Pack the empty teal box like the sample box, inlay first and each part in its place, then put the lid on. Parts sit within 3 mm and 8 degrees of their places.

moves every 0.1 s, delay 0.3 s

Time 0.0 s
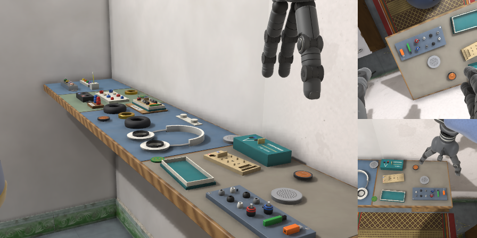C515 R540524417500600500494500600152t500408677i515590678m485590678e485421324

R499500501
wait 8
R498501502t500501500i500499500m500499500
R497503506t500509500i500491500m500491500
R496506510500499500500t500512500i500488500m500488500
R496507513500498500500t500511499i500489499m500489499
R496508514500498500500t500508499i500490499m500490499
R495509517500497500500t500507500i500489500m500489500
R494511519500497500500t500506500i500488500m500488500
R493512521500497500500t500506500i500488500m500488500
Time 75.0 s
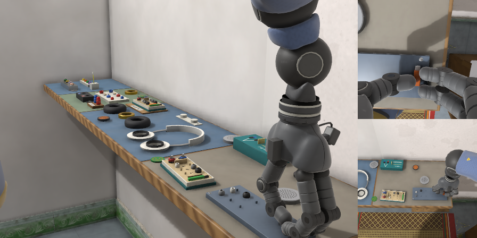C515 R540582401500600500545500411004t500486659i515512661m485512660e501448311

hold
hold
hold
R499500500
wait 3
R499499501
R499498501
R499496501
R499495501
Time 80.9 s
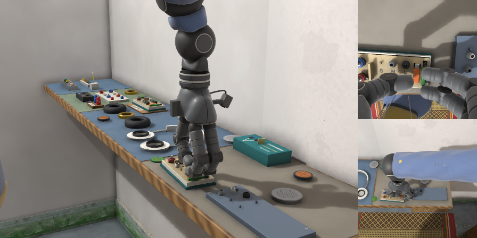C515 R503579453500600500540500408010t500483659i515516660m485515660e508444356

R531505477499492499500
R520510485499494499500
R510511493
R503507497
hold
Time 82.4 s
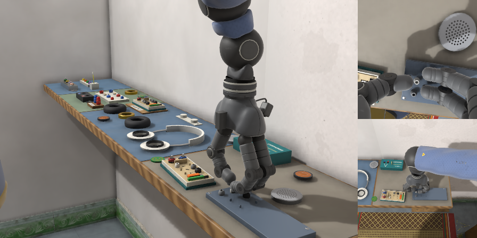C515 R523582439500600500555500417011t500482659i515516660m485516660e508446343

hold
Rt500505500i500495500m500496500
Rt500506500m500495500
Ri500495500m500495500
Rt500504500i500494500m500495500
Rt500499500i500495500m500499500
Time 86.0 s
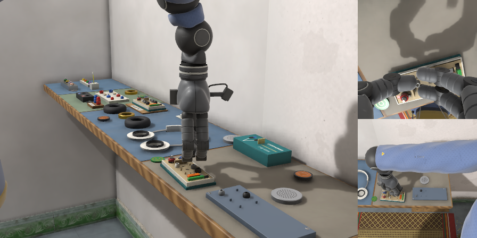C515 R503579471500600500507500400000t500488659i515508659m485512661e510448372

R499505501
R499504501
R499503501
hold
hold
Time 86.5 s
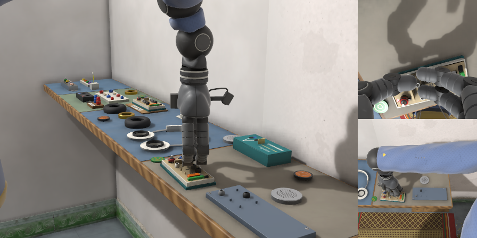C515 R503581471500600500506500400000t500488659i515508659m485512661e511450372

R499497501
R499495501
R499496500
hold
hold
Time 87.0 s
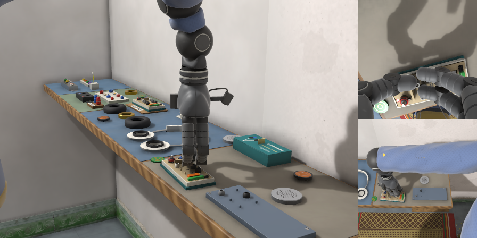C515 R503581471500600501507501400000t500488659i515508659m485512661e511450372

hold
R500500501
hold
R500501501
R499504500
R499505500
R499505501
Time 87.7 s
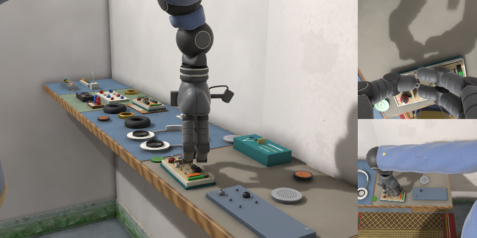C515 R504580471500600501507501400000t500488659i515508659m485512661e511449371

R499503501
R499502501
hold
hold
hold
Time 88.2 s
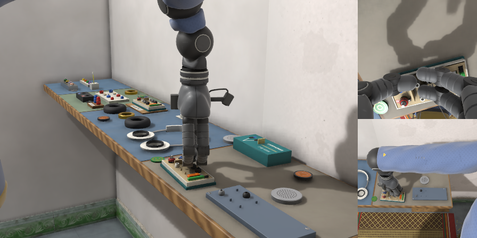C515 R504581471500600500507500400000t500488659i515508659m485512661e511450372

Rt500502499
Rt500501500m500499500
Rt500499500i500501500m500501500
Rt500498500i500503500m500502500
Rt500496500m500503500
Rt500498500i500504501
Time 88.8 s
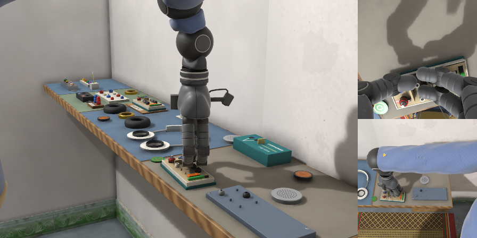C515 R504581471500600500507500400000t500488659i515508659m485512661e511450372

Rt500499500i500504501
hold
R500499500
R500491499499501500500m500500499
R502482495499503500500t500496500i500504500m500503499e493486493
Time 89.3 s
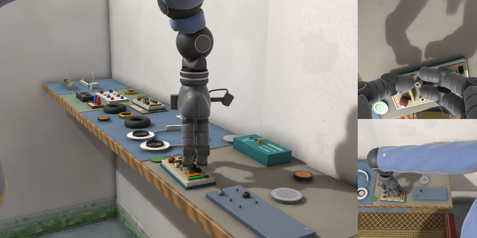C515 R504582471500600500507500400006t500485659i515512660m485514661e511450372

R509482484500509500500
R517488471500517500500
R524495461500526500500
R526498456500532500500
R526500455499534500500e502507455
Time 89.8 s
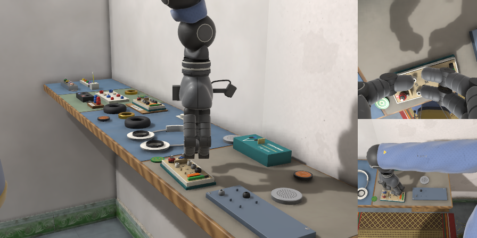C515 R505576468500600500500500400011t500482659i515516660m485516660e509446368

R525501457499534500500e500506459
R523502461499529500500e499507462
R520504465499523500500e499508467
R514508476499515500500
R508510487499508500500
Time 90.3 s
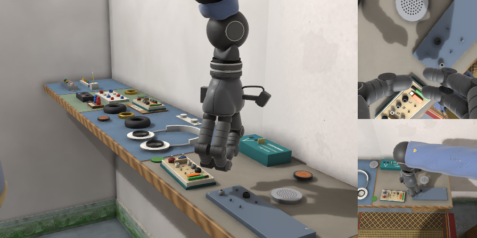C515 R519574446500600501448500415014t500481659i515517660m485517660e511450344

R503509496
R500504499500501499500
R499501501
hold
R499501501
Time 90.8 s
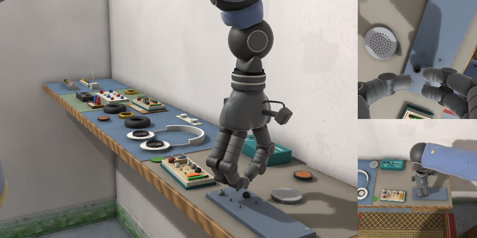C515 R526578434499600500428500431014t500481659i515517660m485517660e511454334

R499505501
R499509502
R499512502
R500511501
R500509501
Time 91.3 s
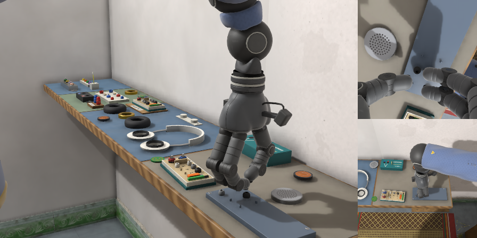C515 R526578434500600500428500431014t500481659i515517660m485517660e512455333

R499507501
hold
hold
Rt500506500i500496500m500496500
Ri500495500m500495500
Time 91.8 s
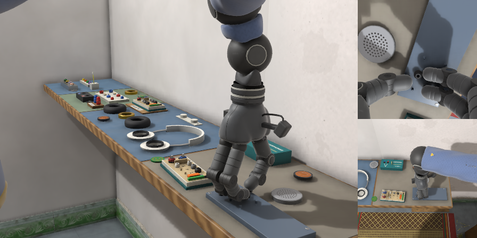C515 R526583434500600500428500431014t500481659i515517660m485517660e513458334

Rt500506500i500495500
Rt500504500i500495500m500495500
Rt500499499i500500499m500495500
Ri500500499m500495500
Rt500501499i500498499m500501500
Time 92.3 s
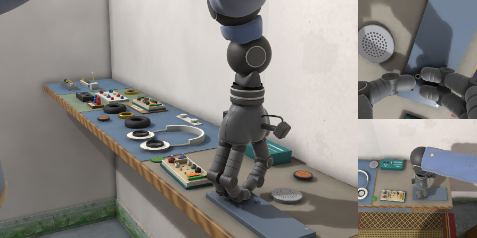C515 R526584434500600500428500431006t500486659i515514660m485513660e514458334

Rt500504498i500497499m500500499
Ri500496499
hold
hold
R499500501
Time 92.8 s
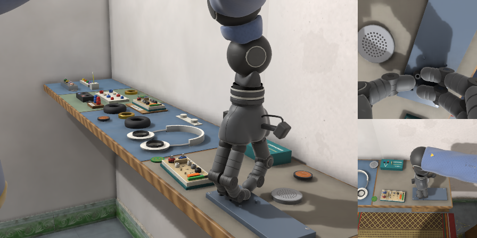C515 R526584434500600500428500431004t500485659i515514660m485510660e514458334

R499499501
R499497501
R499495500
R499493500
R499491501
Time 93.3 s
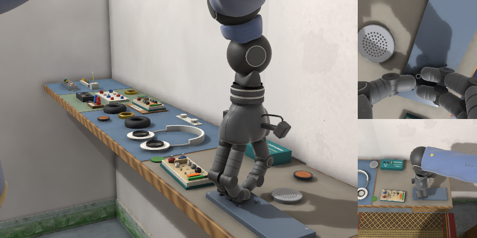C515 R526583435500600500428500431003t500486659i515514661m485510659e513458334

R497486503e495489502
R493482507499501500500e494486505
R481485518499503500500e497489514
R468492528500505500500e501494523
R460497536500507500500e503497531
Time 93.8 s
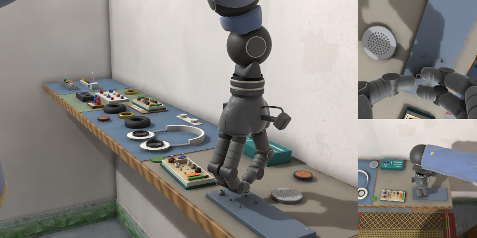C515 R526579435500600500428500431003t500486659i515514661m485510659e512455334

R457499538500508501500e504500536
R459502537500508501500e504502536
R463504533500507500500t500503499i500495497
R473511523500504500500
R485515513500502501500
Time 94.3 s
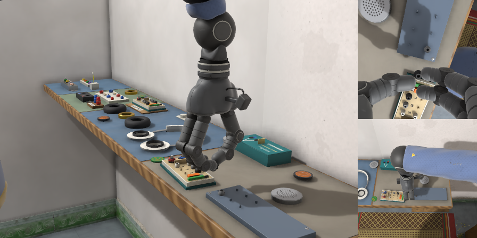C515 R510574449500600500421500438003t500486659i515514661m485510659e512451347

R493511506
R498504502
hold
hold
R499502501
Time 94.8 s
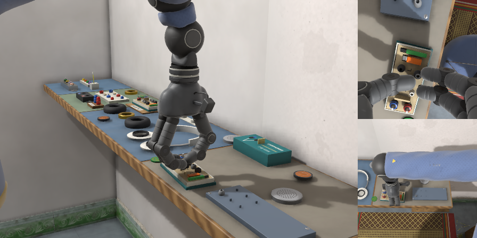C515 R498579459500600499417499444003t500486659i515514661m485510659e514454360

R499504502
R499505502
R499505501
R499505501
R499505501
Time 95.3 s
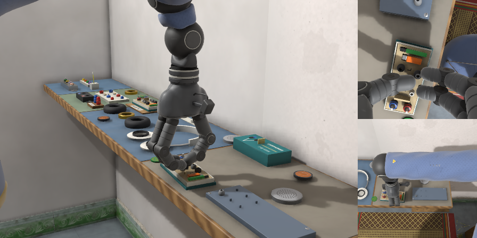C515 R498579459500600499417499444003t500486659i515514661m485510659e514455360

R499504500
hold
hold
hold
R499501501t500502499i500497499
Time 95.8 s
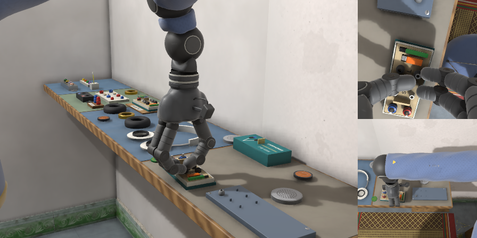C515 R498581460500600499417499444003t500486659i515514661m485510659e515457361

Rt500500499i500499500
Rt500498500i500502500m500502500
Rt500497500i500503500m500503500
Rt500497500m500504500
Ri500501500m500504501
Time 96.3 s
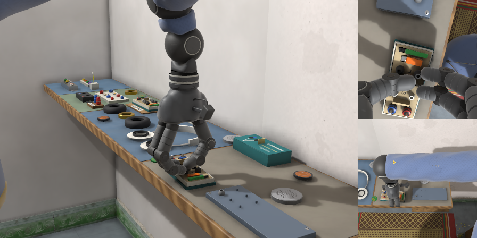C515 R498582460500600499417499444004t500486659i515514661m485510659e515457361

hold
Rm500502501
R500494499i500499499
R502483496500498500500
R510479486501491499500i500500499m500502500
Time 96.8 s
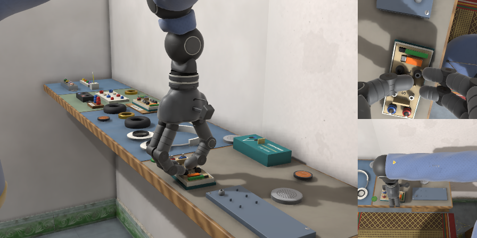C515 R498582459500600499417499444010t500483659i515517661m485514660e515457361

R521485470500481499500e491485464
R528494458500473500500e491488456
R530499456500470500500e491492455
R525505464500475500500
R516510476499484499500
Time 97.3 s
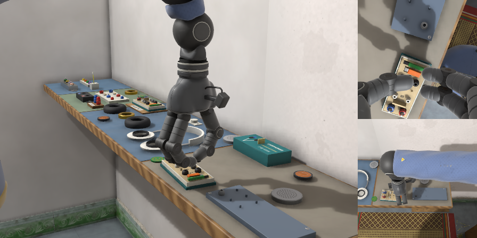C515 R504574450500600500429500430011t500482659i515516660m485516660e512452352

R508511488499492499500
R502507496
R500502500500499500500
R499500501
hold
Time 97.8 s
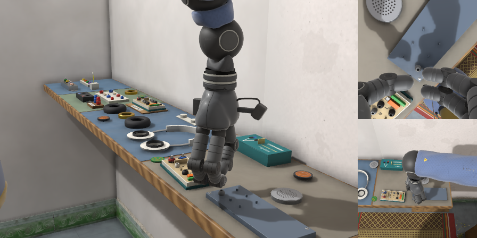C515 R514578436500600500455500411011t500482659i515516660m485517660e510451336

R499503501
R499507502
R499511502
R499512501
R499510501
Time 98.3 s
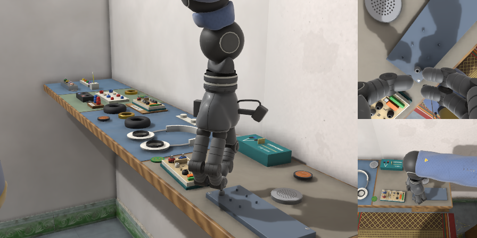C515 R514578436500600500456500410011t500482659i515516660m485517660e510452335

R499508501
R499506501
hold
hold
Rt500505500i500496500m500496500
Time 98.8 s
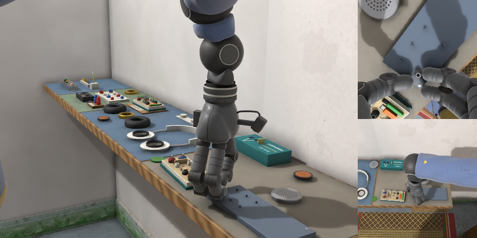C515 R514583436500600500456500410011t500482659i515516660m485517660e512455337

Ri500495500m500495500
Rt500505500m500495500
Rt500504500i500495500m500495500
Rt500499500i500500499m500495500
Rt500500499i500499499m500500499
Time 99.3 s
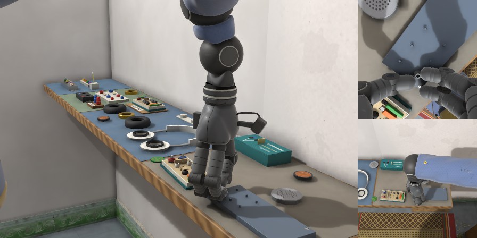C515 R514584436500600500456500410004t500486659i515513660m485513660e513456337

Rt500502498i500497498m500500499
hold
hold
hold
R499499500
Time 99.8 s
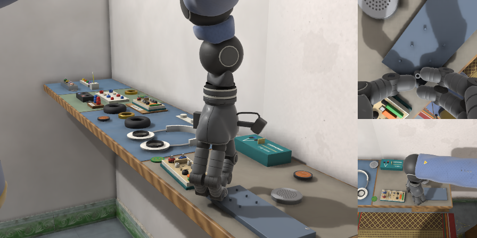C515 R514584436500600500456500410002t500486659i515513660m485510659e513455337

R499498500
R499497501m500499500
R499495501
R499493501t500503498
R499491501
R497487503500498500500e494488502
R495483507500494500500
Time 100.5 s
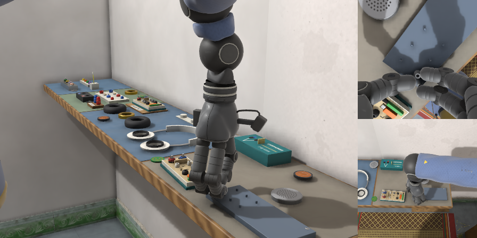C515 R514582436500600500456500410002t500486659i515513660m485509659e512455336

R488485516500483500500
R482492525499471500500
R479498528499464500500i500496498
R480500527500463500500e496489528
R481500524501462500500
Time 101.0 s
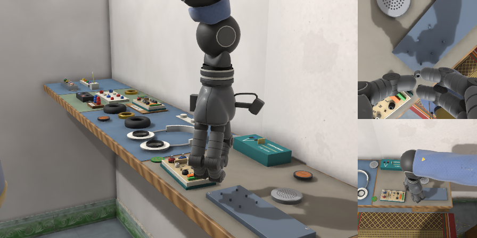C515 R512575439500600501466500406002t500487659i515513660m485509659e509449338

R481500524501461500500
R481502526500462500500
R480505527500464500500
R484510521500474500500e499498525
R490514512501484500500e501502516
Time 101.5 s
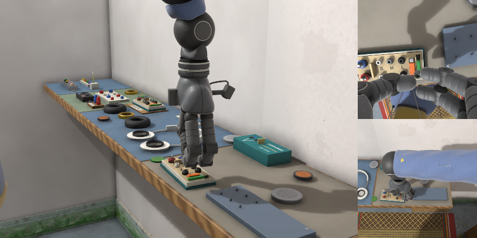C515 R502574453500600500533500406002t500487659i515513660m485509659e508443354

R496511505501492500500e502503506
Re502503500
R499501501
hold
hold
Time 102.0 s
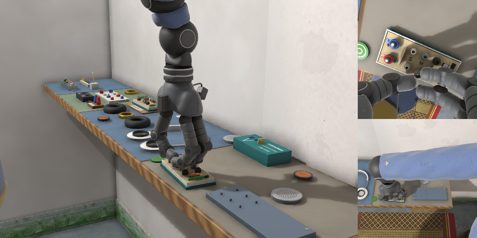C515 R495579461500600500569500428002t500487659i515513660m485509659e507443366

hold
R499501500
R499503500
R499505500
R499506500
R499506500
R499505500
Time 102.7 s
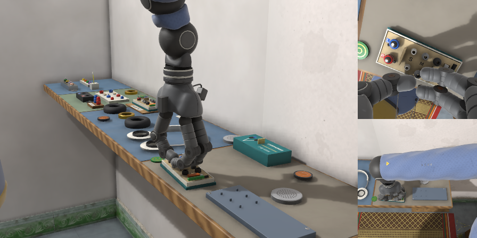C515 R495579461500600500569500428002t500487659i515513660m485509659e508443366

R499504501
hold
hold
hold
Rt500501499i500498499
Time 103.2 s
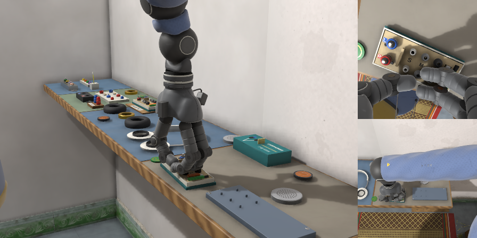C515 R495582461500600500569500428002t500487659i515513660m485509659e509445366

Rt500500499i500499500
Rt500498500i500502500m500502500
Rt500497500i500503500m500503500
Rm500504500
Rt500499500i500501500m500504500
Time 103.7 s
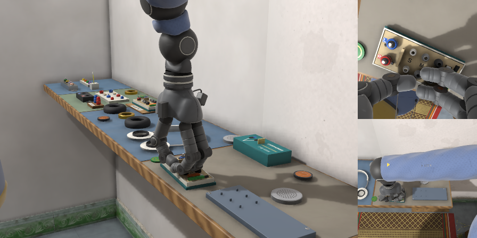C515 R495582461500600500569500428002t500486659i515513660m485509659e509445366

R500495501500502500500i500499500m500503501
R500485501500506500500
R501481502500516500500t500496500i500503500m500505501
R503485503500529500500
R505491504500538500500e501503498
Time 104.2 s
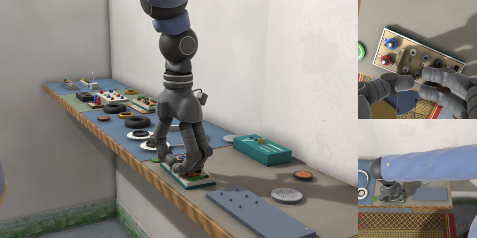C515 R495581461500600500568500427008t500484659i515516660m485514659e508445366

R505495503499542500500
R504496504499542500500
R504496504500543500500
R505497504500543500500e505509498
R504498504500542500500e505508498
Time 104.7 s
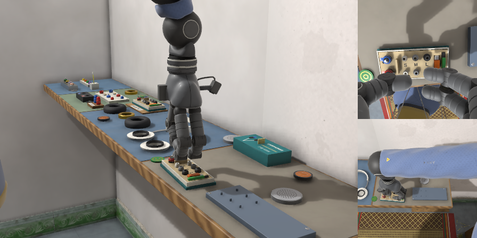C515 R497574462500600500522500402015t500480659i515518660m485518660e508444363

R504498504500542500500e505509500
R504498504500543500500e505510500
R504498504500542500500e505510500
R504499503499542501500e505510501
R504499503499542501500e505509501
